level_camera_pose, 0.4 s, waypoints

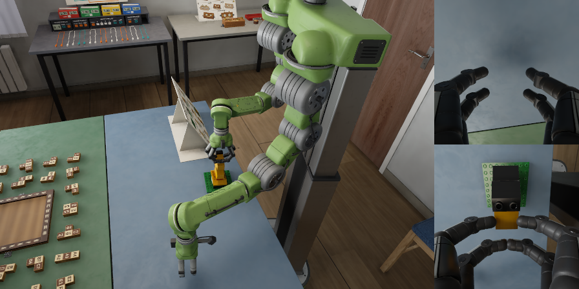R 37 902 953, 2 100 -7, 99 -1 16, 25, tips 19 -20 131, 18 21 131, -18 6 130, -18 -6 130. L -74 957 516, 0 100 1, 6 1 -100, 54, tips 19 35 146, 18 -35 146, -18 -35 147, -18 35 146. Base. Camera 1074, 2 65 76, 100 -2 0
R509725488502600493599499516025t500500500i500500500m500500500r500500500 L481739379500600501506501400054t500500500i500500500m500500500r500500500 B500500500

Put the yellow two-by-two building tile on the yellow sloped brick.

R509727488502600493599499516011t500508497i500487494m500490494r500510494 L481739379500600501506501400053r500499499
